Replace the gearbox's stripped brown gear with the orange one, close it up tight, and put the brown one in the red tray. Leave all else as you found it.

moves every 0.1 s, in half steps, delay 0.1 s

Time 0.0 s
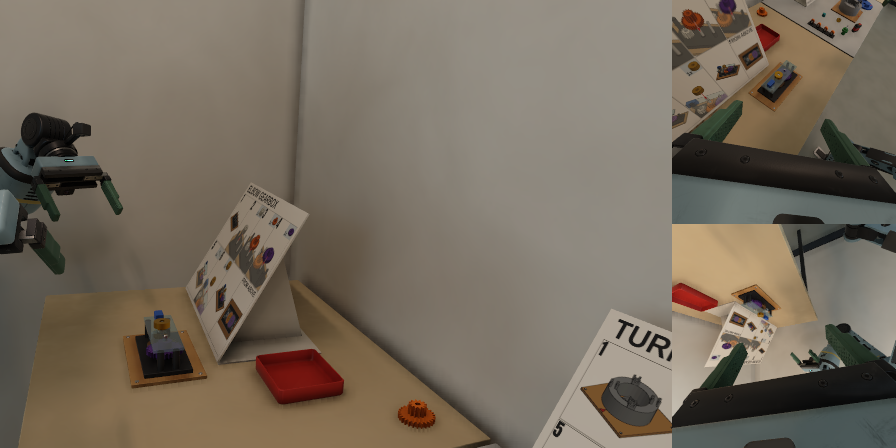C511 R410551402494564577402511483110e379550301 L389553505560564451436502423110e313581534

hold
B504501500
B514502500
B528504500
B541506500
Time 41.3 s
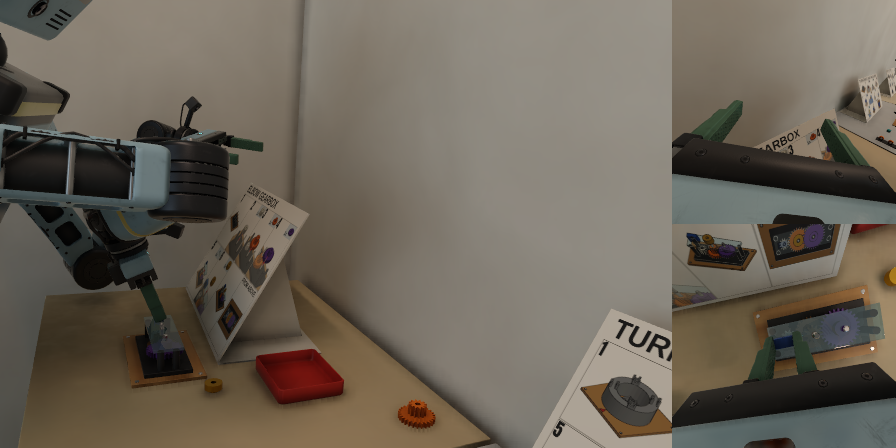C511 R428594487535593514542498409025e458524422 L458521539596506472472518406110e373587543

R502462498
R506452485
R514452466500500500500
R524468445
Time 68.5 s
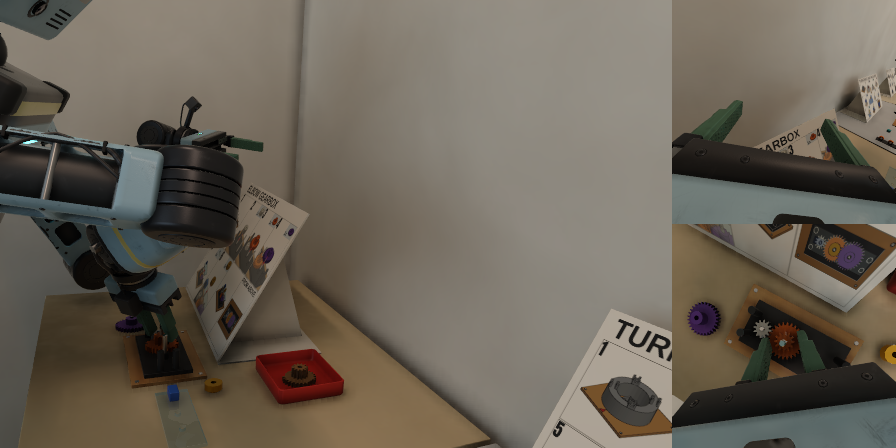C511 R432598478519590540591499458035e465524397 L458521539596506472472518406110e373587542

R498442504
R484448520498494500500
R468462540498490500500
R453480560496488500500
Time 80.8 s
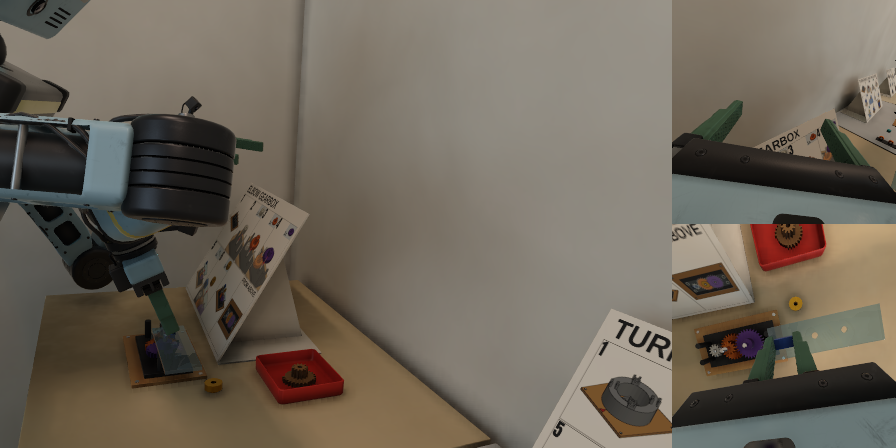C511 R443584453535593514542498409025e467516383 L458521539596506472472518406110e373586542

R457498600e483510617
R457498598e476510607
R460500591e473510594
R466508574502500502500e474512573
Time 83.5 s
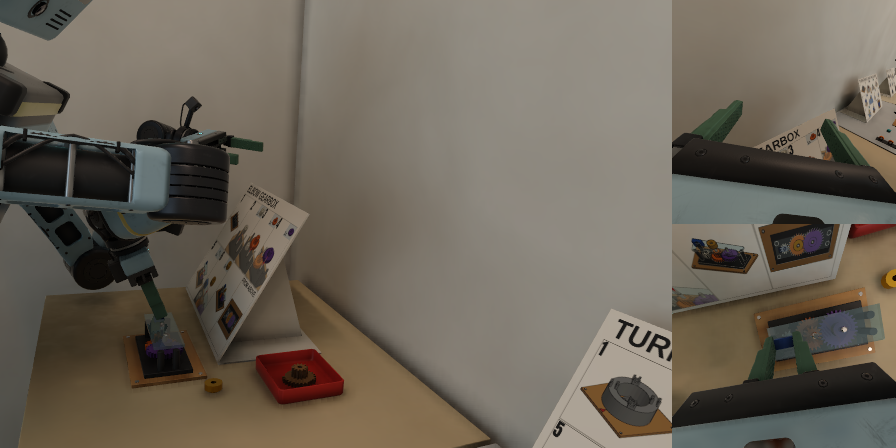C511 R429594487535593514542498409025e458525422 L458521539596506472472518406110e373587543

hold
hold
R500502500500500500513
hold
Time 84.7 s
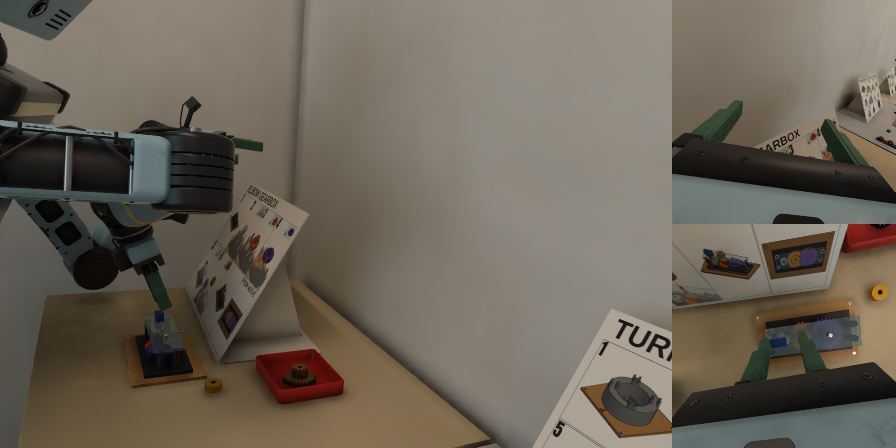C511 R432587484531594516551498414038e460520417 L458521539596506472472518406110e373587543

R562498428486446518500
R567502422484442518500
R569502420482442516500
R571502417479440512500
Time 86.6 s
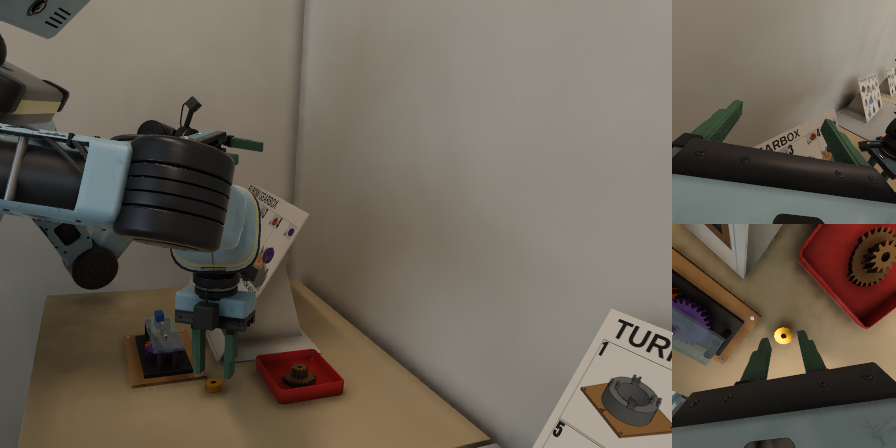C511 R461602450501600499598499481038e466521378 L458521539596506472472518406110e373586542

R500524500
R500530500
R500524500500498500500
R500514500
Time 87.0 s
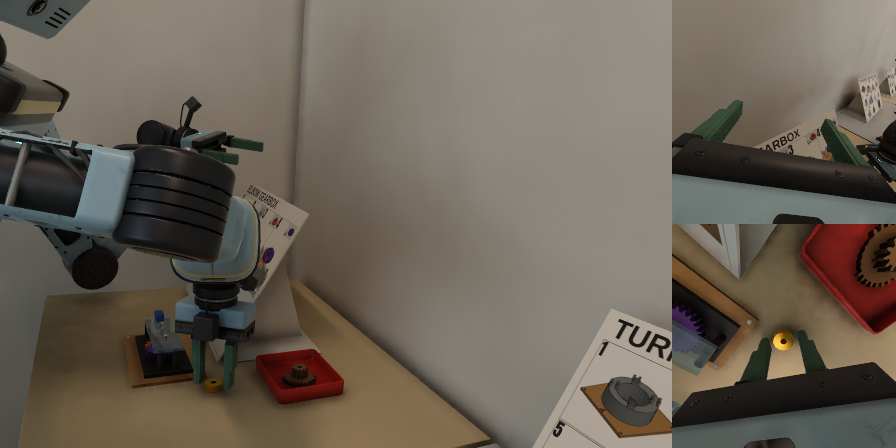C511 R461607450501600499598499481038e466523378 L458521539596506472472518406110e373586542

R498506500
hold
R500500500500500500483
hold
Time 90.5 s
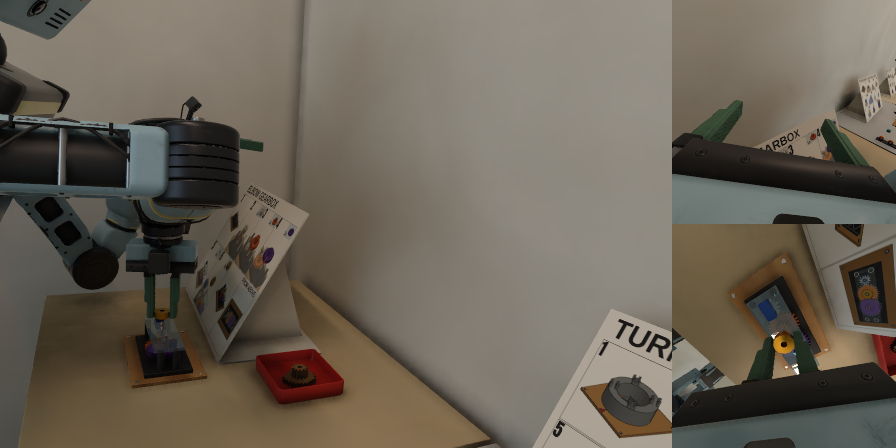C511 R432590477501600499599500514027e463517409 L458521539596506472472518406110e373586542

R500508500
R500508500
R500510500
R500512500
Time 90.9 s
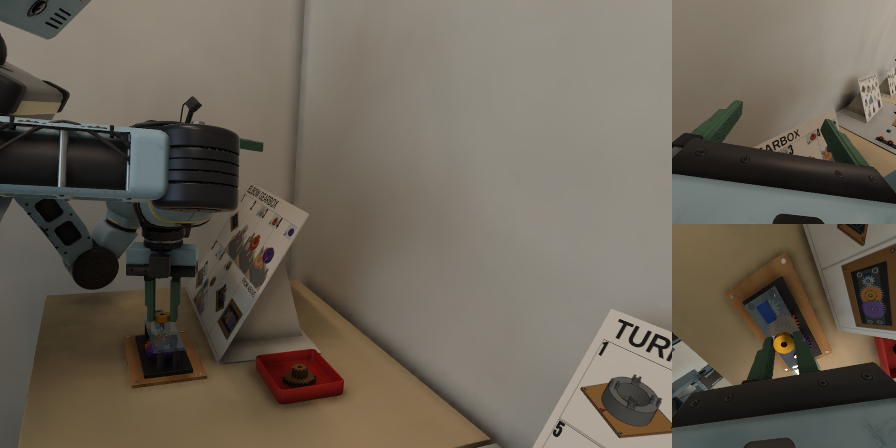C511 R432592477501600499599500514027e463518409 L458521539596506472472518406110e373586542

R500512500
R502508500500500498500
R500500500500500500500
hold
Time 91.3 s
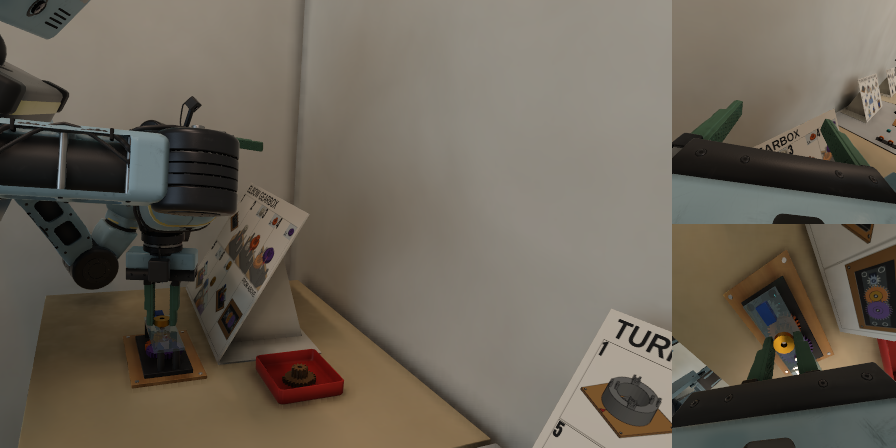C511 R432594477501600499599500514027e463519410 L458521539596506472472518406110e373586542

hold
hold
hold
hold
R502500500500520500500
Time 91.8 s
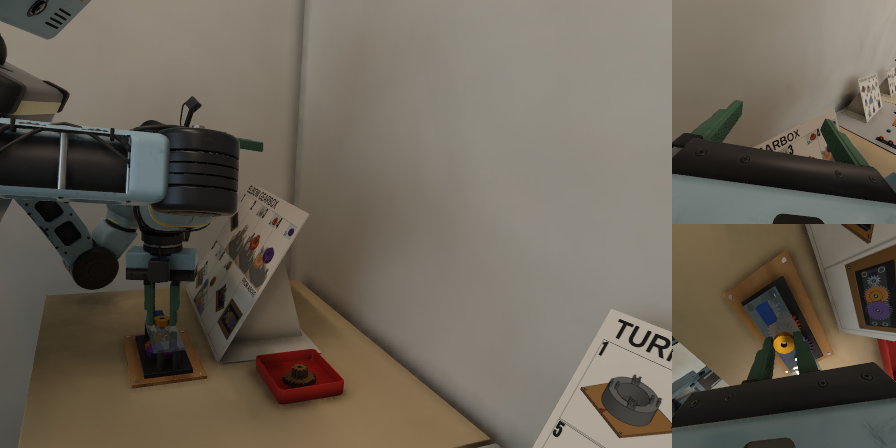C511 R432594477500600499599500514027e463519410 L458521539596506472472518406110e373586542

R502500500500542500500
R502500500500572500500
R502500500500600500500
R502500500500612500500
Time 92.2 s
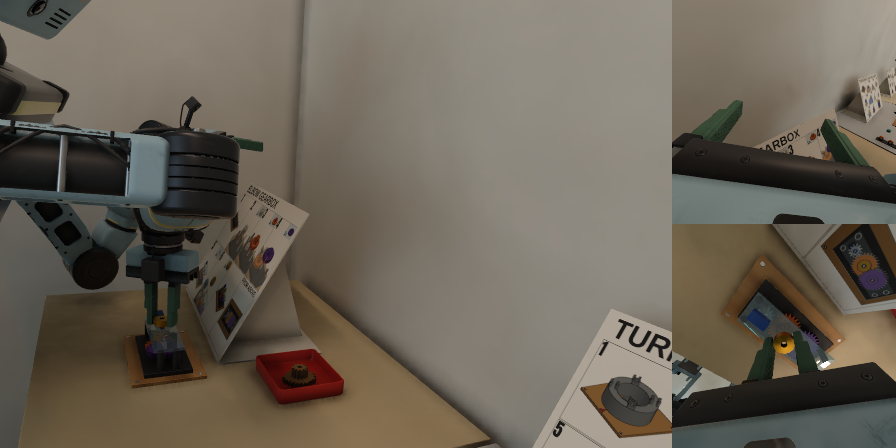C511 R432594477500600499593499464027e463521409 L458521539596506472472518406110e373586542

R502500500500614498500
R502500500500614498500
R502500500500614500500
R502500500500614500500
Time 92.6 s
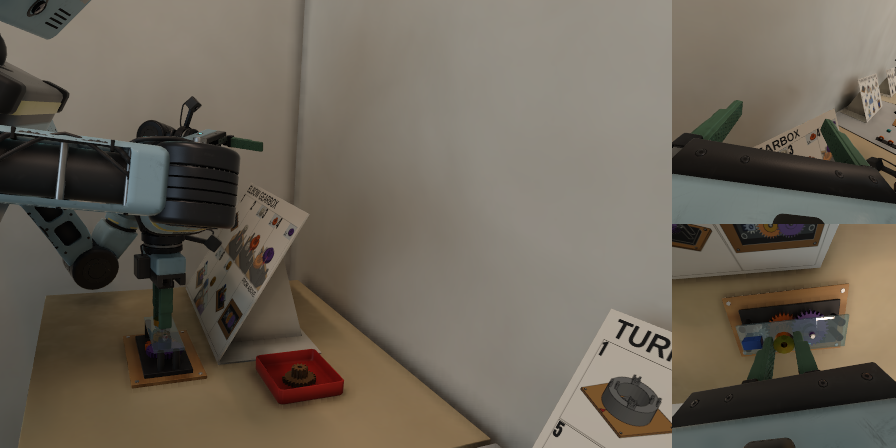C511 R432594477501600499544499410027e463523409 L458521539596506472472518406110e373586542

R502500500500614498500e500506500
R502500500500612498500
R502500500500612500500
R502500500500614500500
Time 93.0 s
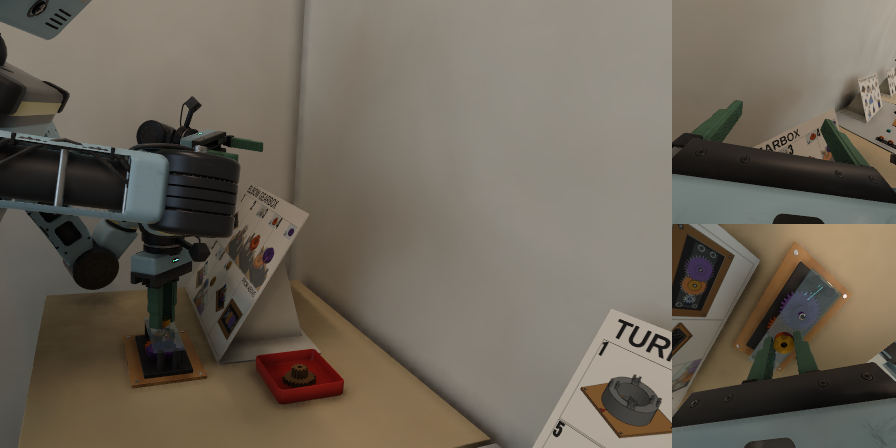C511 R432594477500600499462499408027e463525408 L458521539596506472472518406110e373587542

R502500502500616498500
R502500502500614498500
R502500502500614498500
R502500502500614498500e498510498
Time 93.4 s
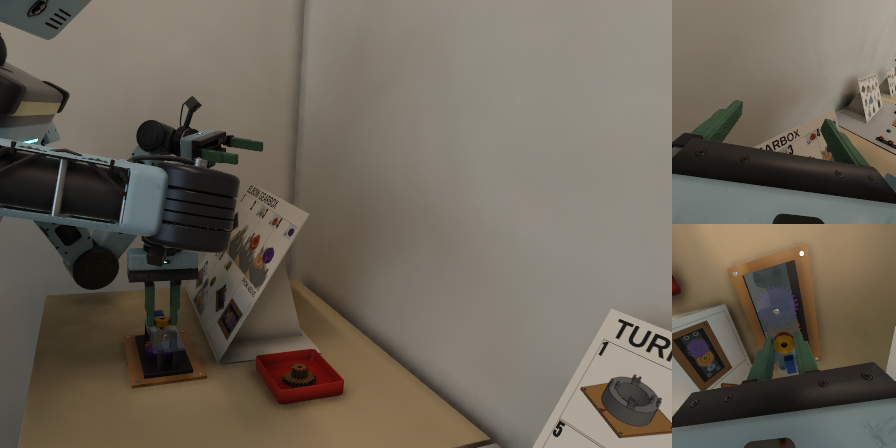C511 R432594477500600498405500469027e463529407 L458521539596506472472518406110e373587542

R502500502502614498500
R502502502502614498500
R504502502500614500500
R504502502500614500500
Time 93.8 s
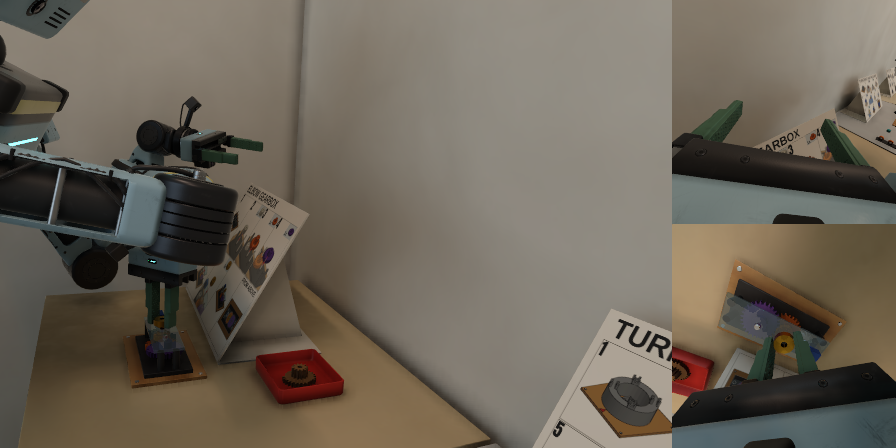C511 R432594477500600499414501551026e462532407 L458521539596506472472518406110e373586542

R504502500500616498500
R502502498500616498500
R502502498500614498500e496516498
R502502500500614498500
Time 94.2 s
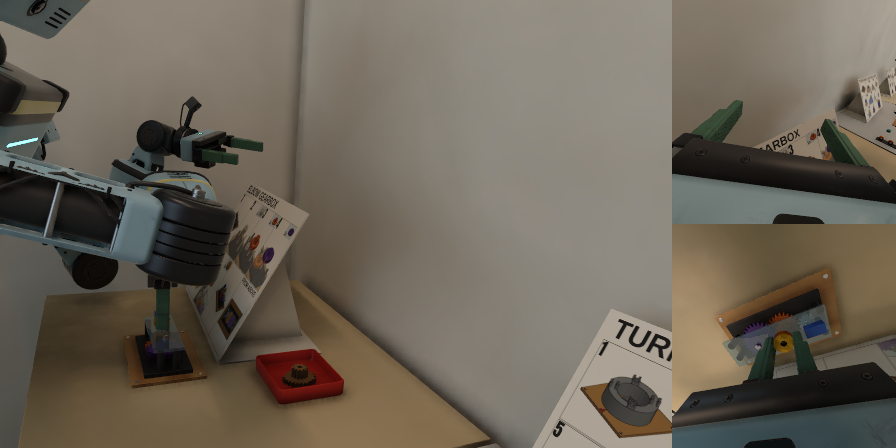C511 R432594477500600499482501598025e461537406 L458521539596506472472518406110e373586542

R502502500500610500500
R502502500500592500500
R502502500500568500500
R502502500500538500500
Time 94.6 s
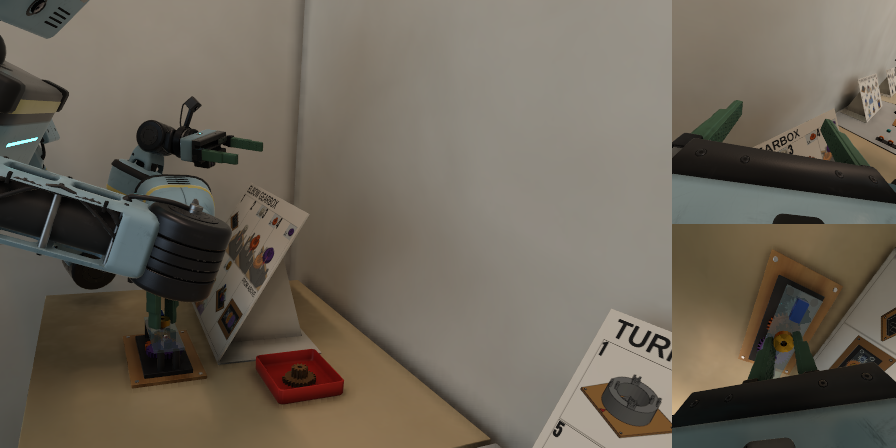C511 R432594477500600499557501582025e460542405 L458521539596506472472518406110e373586542

hold
hold
R500502502500484500510
R498500502500464500508
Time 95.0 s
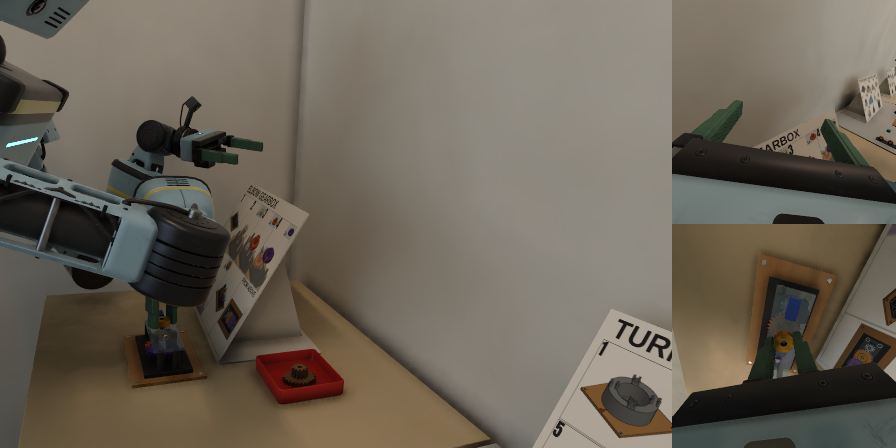C511 R432594477500600499561500579027e460542405 L458521539596506472472518406110e373586542

R496500500500430500500
R496500500500400500500
R498498500500388500500
R498500500500386500500e507470507
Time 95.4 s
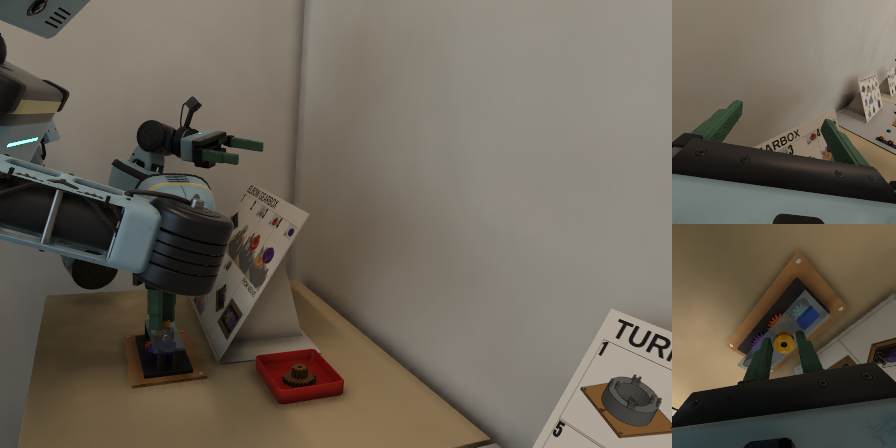C511 R432594477501600499507501600033e460539406 L458521539596506472472518406110e373586542

R500500500500386500500
R500500500500386500500
R500498500500388500500
R500498500500386500500
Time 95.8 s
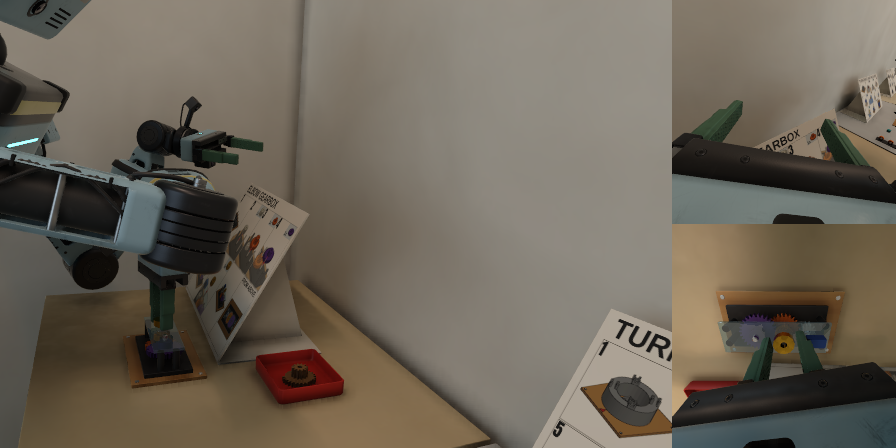C511 R432594477501600499423501563033e462533407 L458521539596506472472518406110e373586542

R498500500500386500500
R498502500500386500500
R500500502498386500500
R500500502498386500500
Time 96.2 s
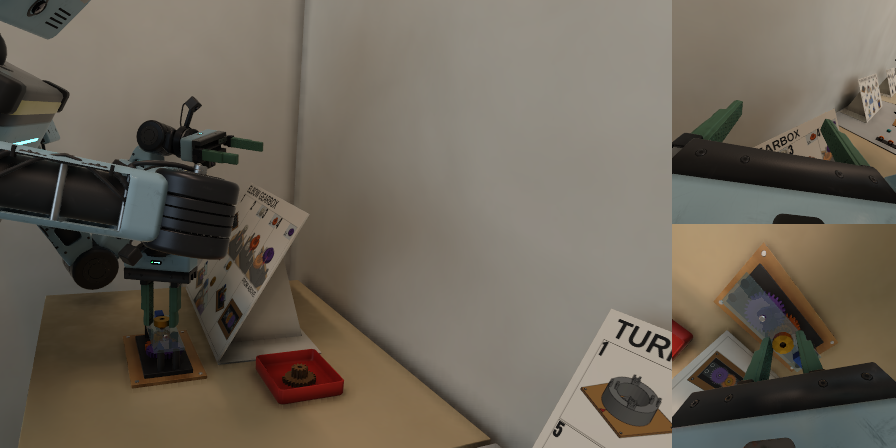C511 R432594477501600499400501494033e462530407 L458521539596506472472518406110e373586542

R500500500500384502500
R500498500500386502500e502480502
R500500500500388500500
R500500500500386500500
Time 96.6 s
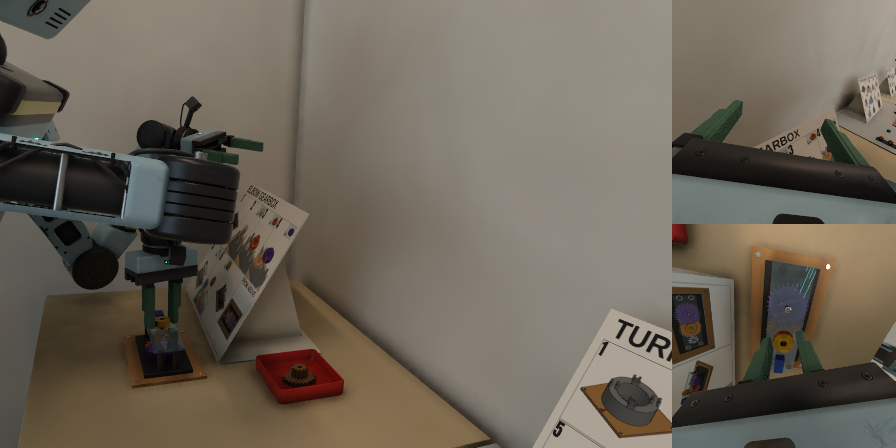C511 R432594477501600499439500421033e463527408 L458521539596506472472518406110e373586542

R500500500500386502500
R500500500500386500500
R500500500500388500500
R500500500500386500500
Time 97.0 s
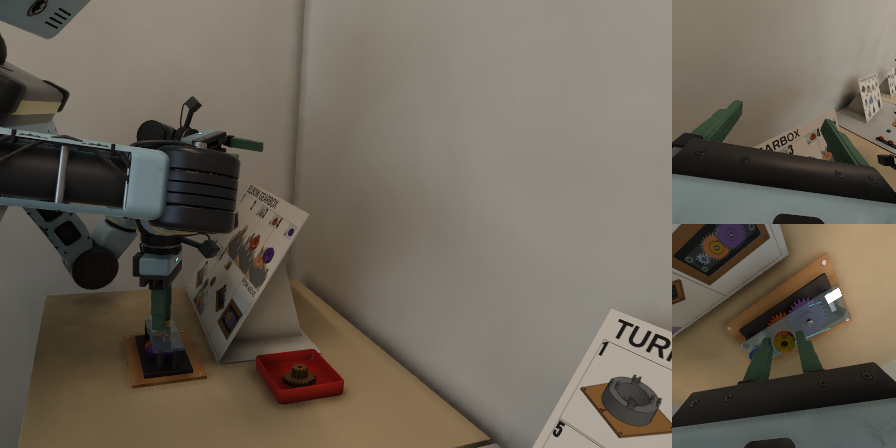C511 R432594477501600499530499405033e463523409 L458521539596506472472518406110e373586542

R500500500500386500500
R500500500498386500500e500484504
R500500500498386500500
R500500500500390500500
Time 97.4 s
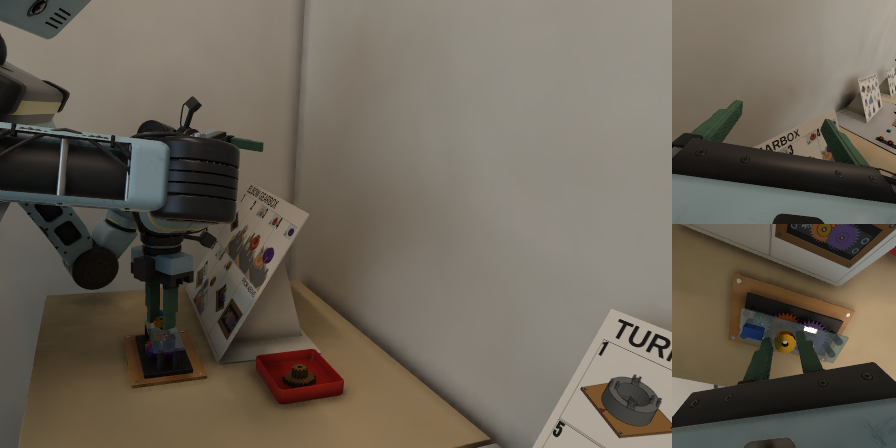C511 R432594477501600499587499451033e463521409 L458521539596506472472518406110e373586542

R500500500500410500500
R500498500500436500488
R500500500500464500500
R498500500
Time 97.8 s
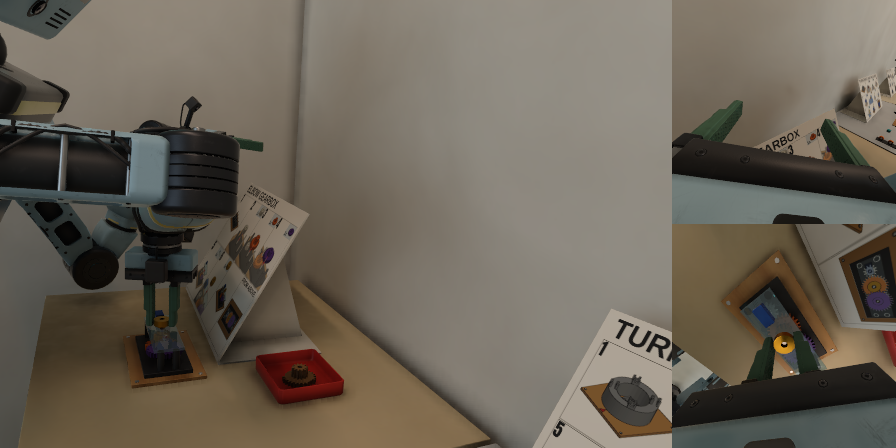C511 R432594477501600499600499508025e463520410 L458521539596506472472518406110e373586542

R498500500500514500500
R498500500500540500500
R498500500500574500495e500502500
R498500500500600500500
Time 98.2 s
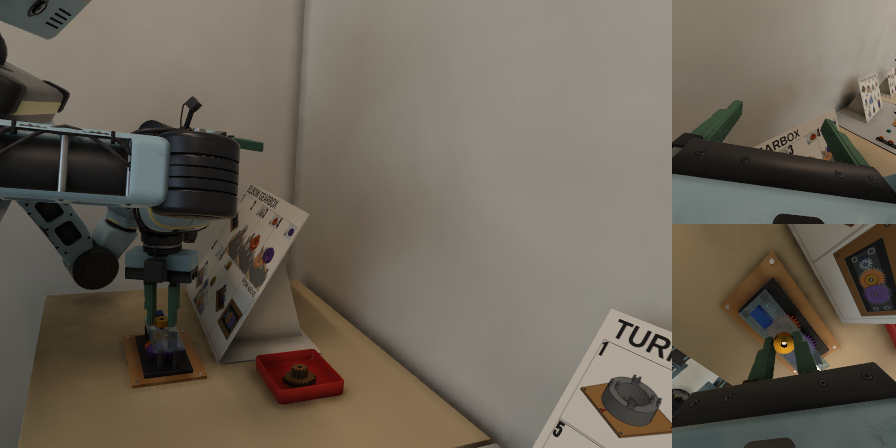C511 R432594477501600499600499491025e463520410 L458521539596506472472518406110e373586542

R496500500500614500500
R496500500500616500500
R496500500502614500500
R496500500502614500500
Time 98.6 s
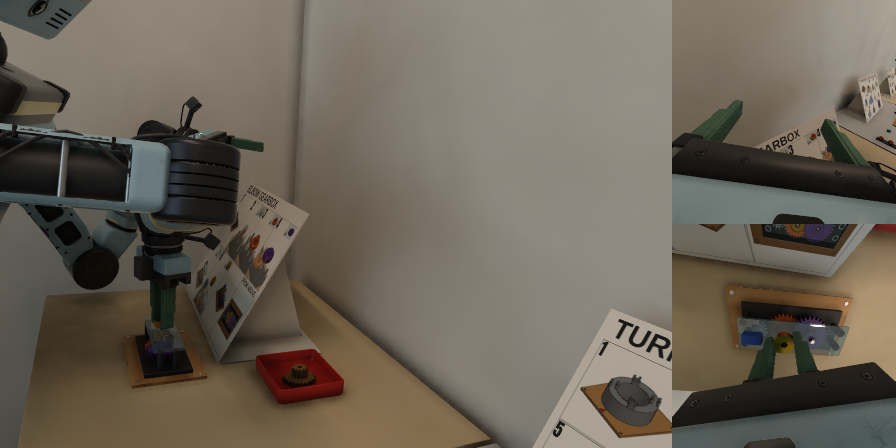C511 R432594477501600498561498421025e463522409 L459521539596506472472518406110e373586542

R496500500500614500500e500508498
R496500500500616500500
R496500500500616500500
R496500500502614500500
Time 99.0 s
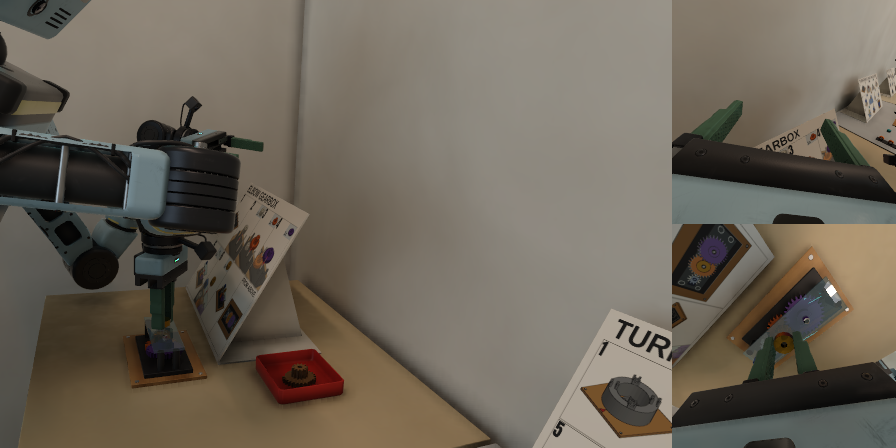C511 R432594477501600498480499402025e463524409 L458521539596506472472518406110e373586542

R496500502502614500500
R496500502500614500500
R496500502502616500500
R496500502502614500500e500512496
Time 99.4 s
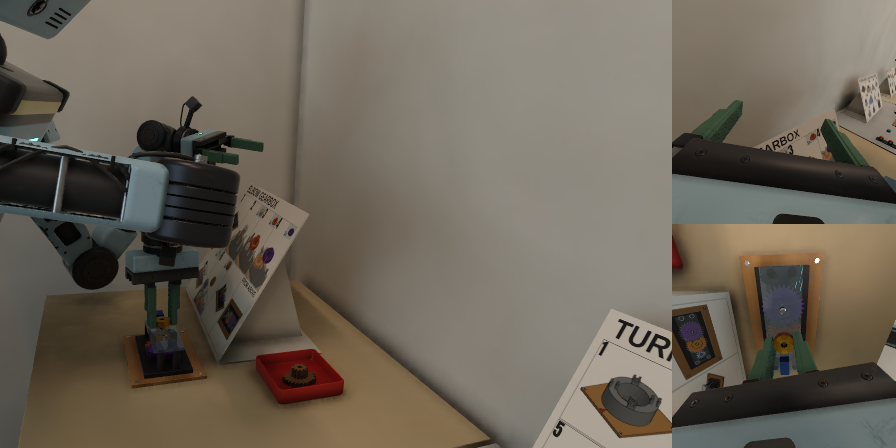C511 R432594477501600498414500449025e462527408 L458521539596506472472518406110e373586542

R498500502502616500500
R498500502502616500500
R498500502502616500500
R498500502502614500500
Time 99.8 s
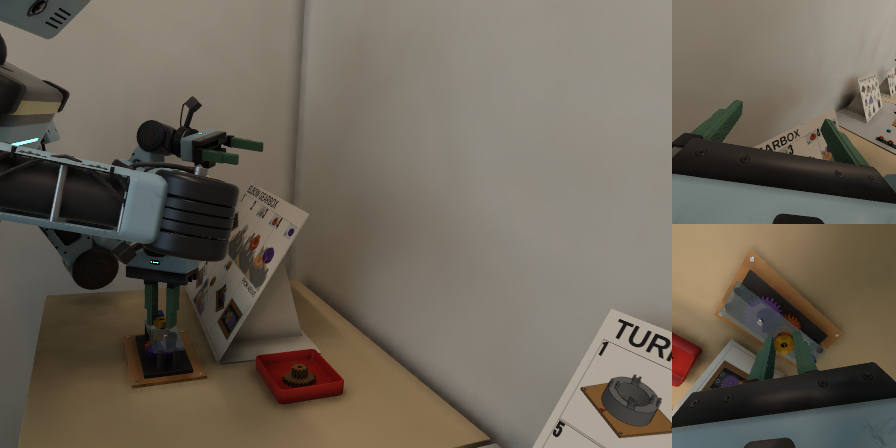C511 R432594477500600498405501532025e462531407 L458521539596506472472518406110e373586542

R498500502500614498500
R500500502500614498500
R500500502500614498500e498516498
R500500500500616500500
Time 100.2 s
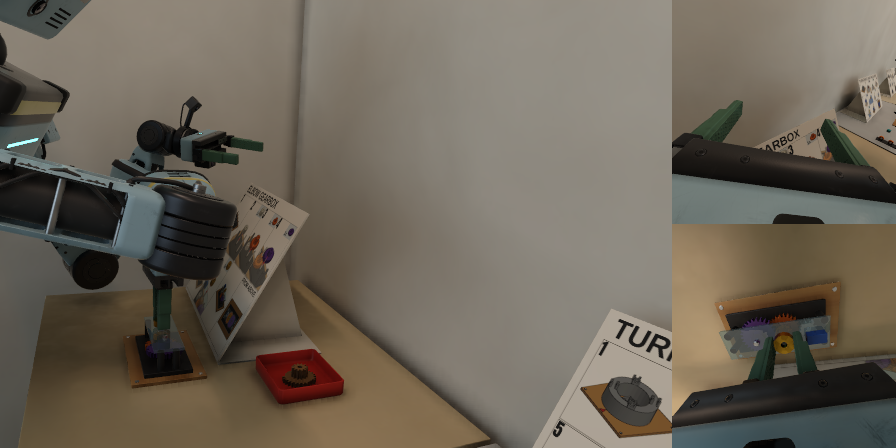C511 R432594477500600498461502592025e461535407 L458521539596506472472518406110e373586542

R500500500502614498500
R500500500500610498500
R500500500500592500500
R500500500500568500500
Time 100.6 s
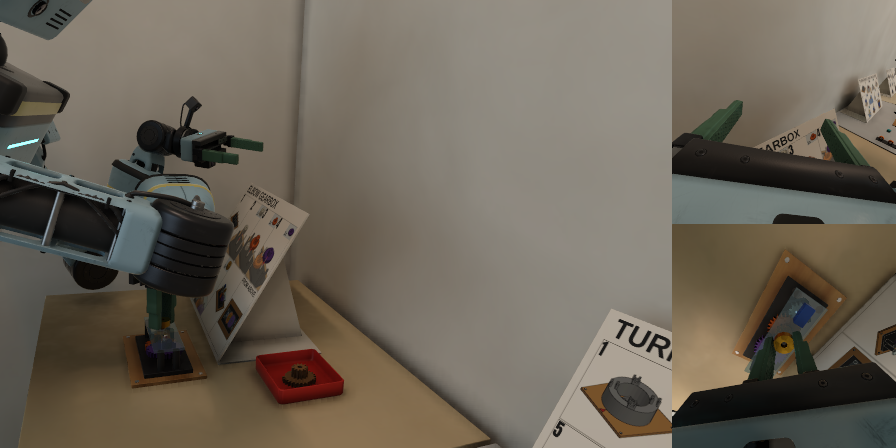C511 R432594477501600499542501591025e460540406 L458521539596506472472518406110e373587542

R500500500500536500500
hold
R500500500500502500500
hold
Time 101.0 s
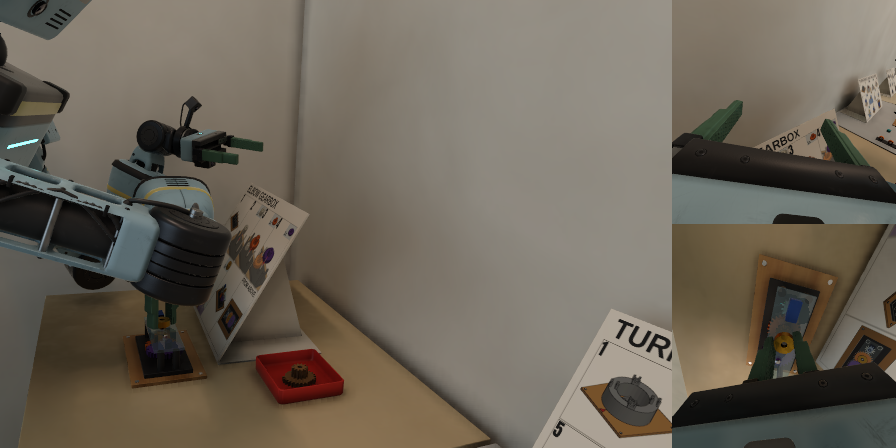C511 R432594477501600499561501579025e460542406 L458521539596506472472518406110e373587542

R500500500500498500510
R500500500500484500508
R500500500500466500500
R500500500500432500500
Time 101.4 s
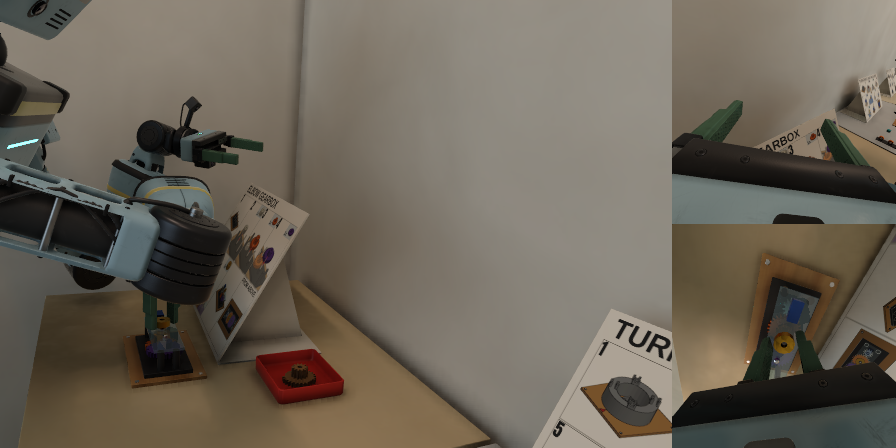C511 R432594477501600499555501584033e460542406 L458521539596506472472518406110e373587542

R500500500500402500500e508472501
R500500500500390500500
R500500500500386502500
R500500500500384502500
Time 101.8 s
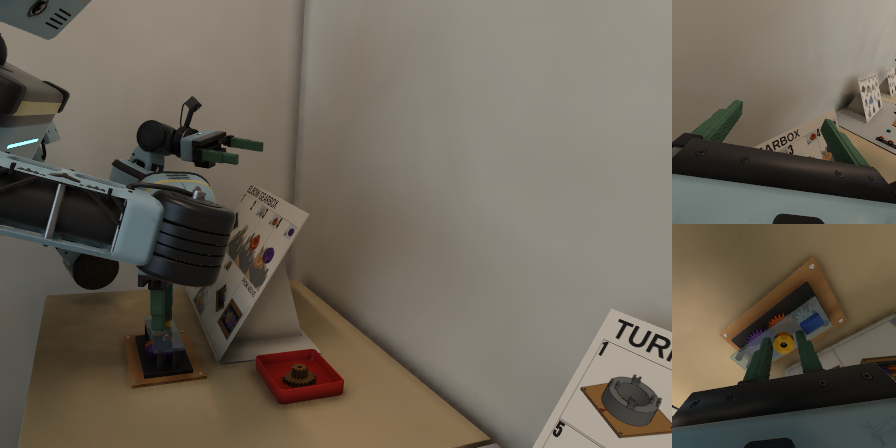C511 R432594477501600499486501599033e461537406 L458521539596506472472518406110e373587542

R500498500500386500500
R498500500500388500500
R500500500500386500500
R500500500500386500500
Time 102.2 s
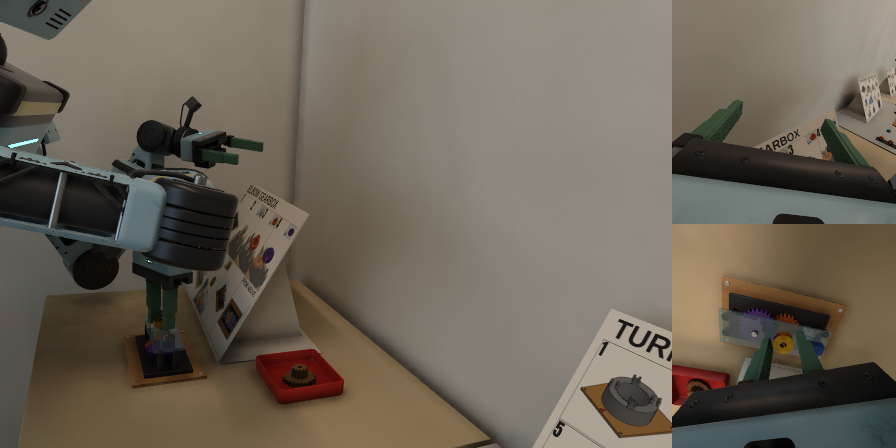C511 R432594477501600499416501555033e462533407 L458521539596506472472518406110e373587542

R500500500500386500500e502476504
R500500500500388500500
R500500500500386500500
R498500500500386502500
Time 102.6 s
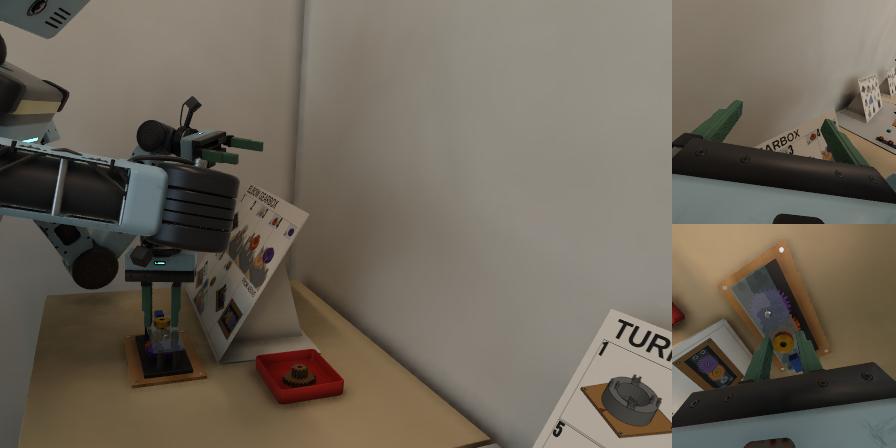C511 R432595477501600499404501473033e462529408 L458521539596506472472518406110e373586542

R498498500498384502500
R500500500500386500500
R500500502500386500500
R500500500500386500500
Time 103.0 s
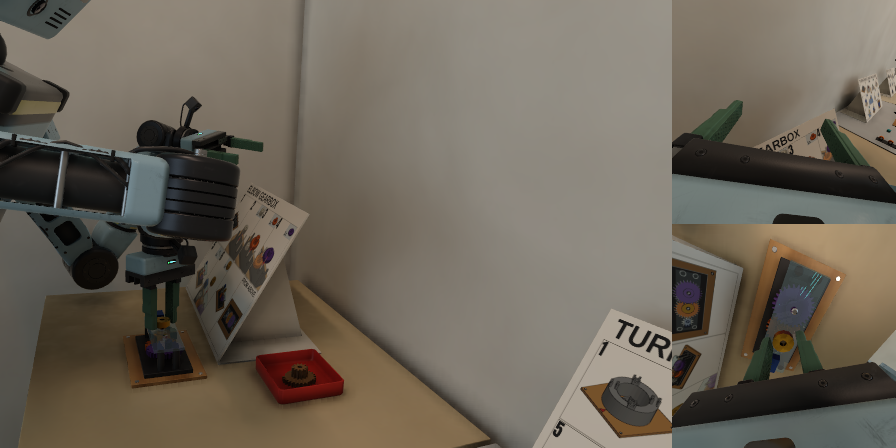C511 R432594477501600499457499410033e463526408 L458521539596506472472518406110e373586542

R500500500500386500500
R502500500500388500500e500482504
R500500500500386500500
R500500500498388500500
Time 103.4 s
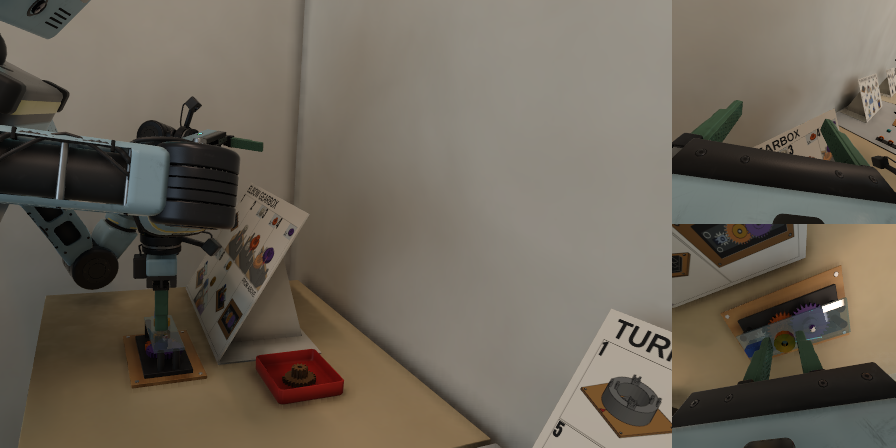C511 R432594477501600499549499413033e463522409 L458521539596506472472518406110e373586542

R500500500498386500500
R500498500500386500500
R500500500500388502500
R500500500500410500500
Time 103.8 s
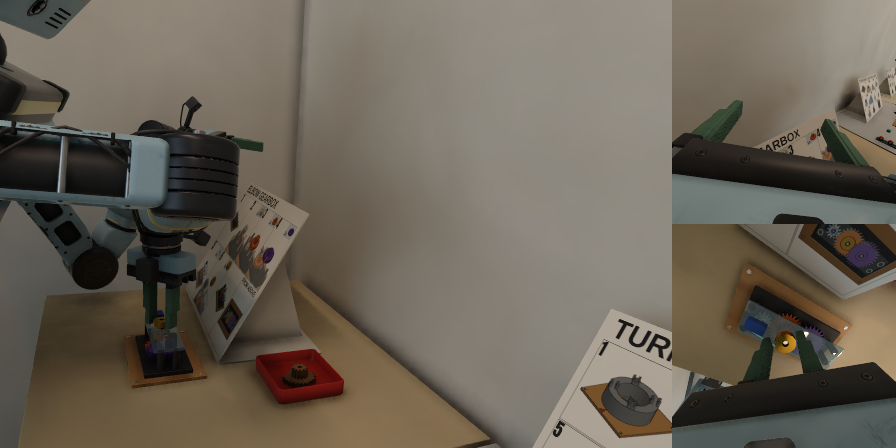C511 R432594477501600499595499470033e463521410 L458521539596506472472518406110e373586542

R500500500500436500488
R500500500500462500500
hold
R496500500500516500500
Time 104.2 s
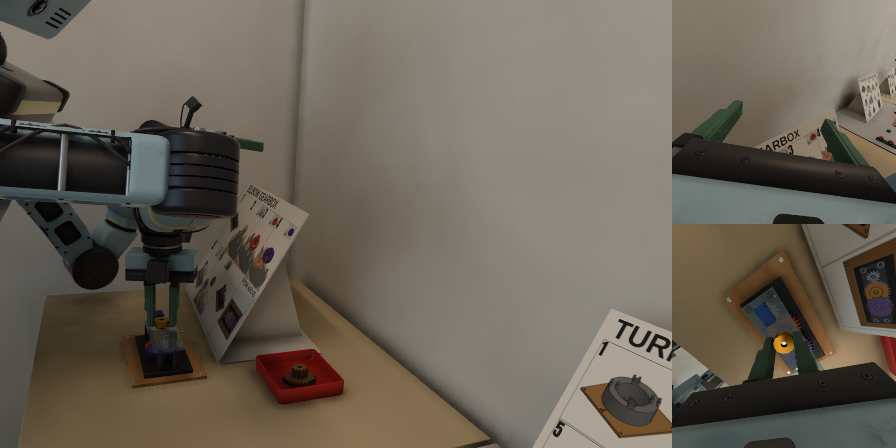C511 R432594477501600499599499511025e463520410 L458521539596506472472518406110e373586542

R496500500500542500495
R496500500500574500500e500500502
R496500500500598500500
R496500500500612500500
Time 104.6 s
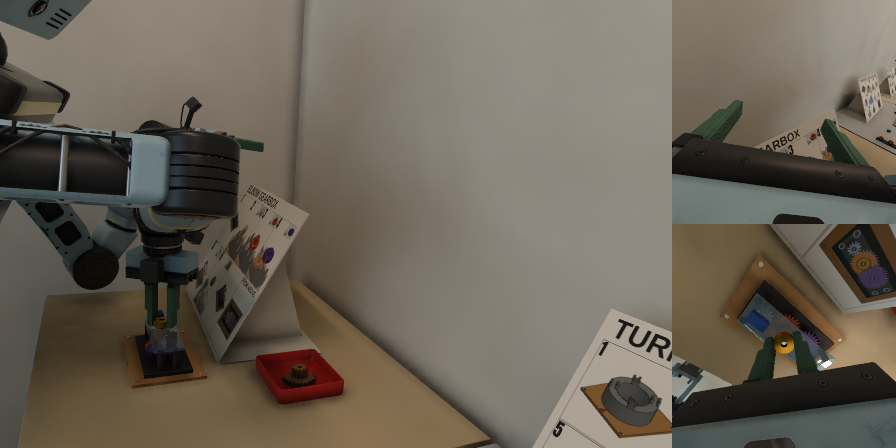C511 R432594477501600499596499472025e463520410 L459521539596506472472518406110e373587542

R496500500500616500500
R496500500500614500500
R496500500500616500500
R496500500502616500500
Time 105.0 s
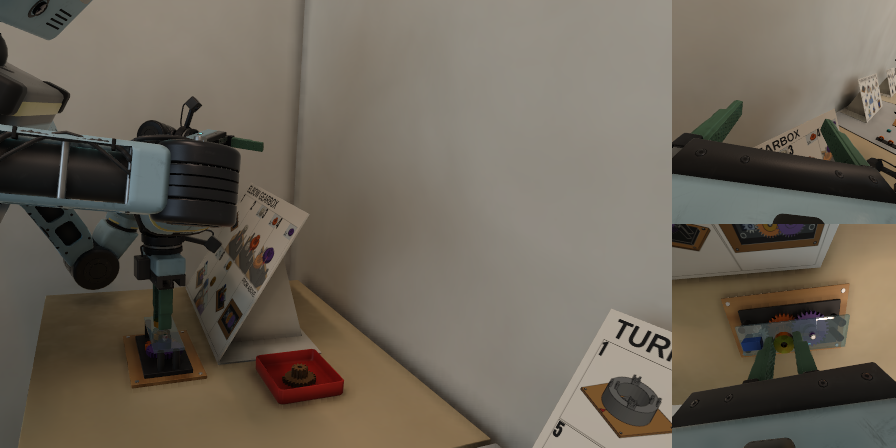C511 R432594477501600498544498410025e463522409 L458521539596506472472518406110e373587542

R496500500502616500500
R496500500500616500500e498508500
R496500502500616500500
R496500502502614500500
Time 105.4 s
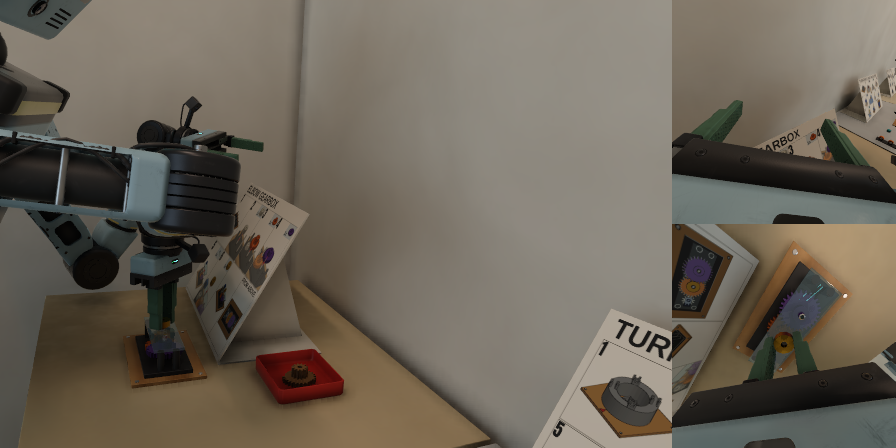C511 R432594477501600498460499408025e463525409 L458521539596506472472518406110e373586542

R496500502502616500500
R496500502502618500500
R498500502502614500500
R498500502502616500500
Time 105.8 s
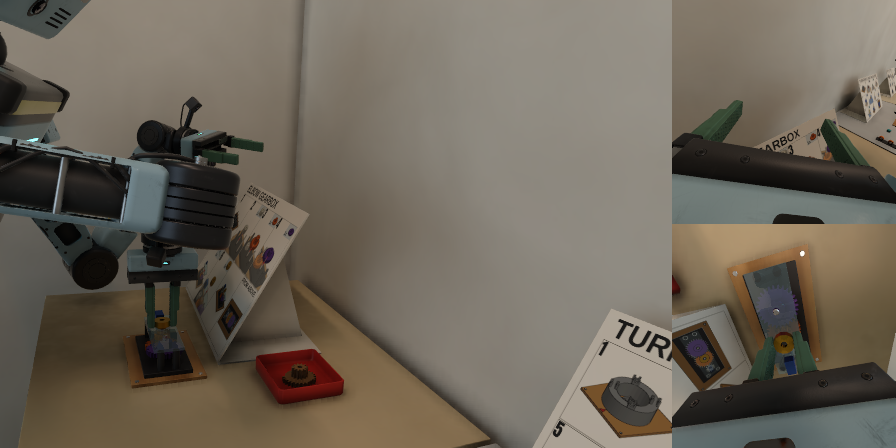C511 R432594477501600498405500469025e462528408 L458521539596506472472518406110e373586542

R498500502502616500500e500514496
R498500502502616500500
R498500502502614500500
R498500502500616498500
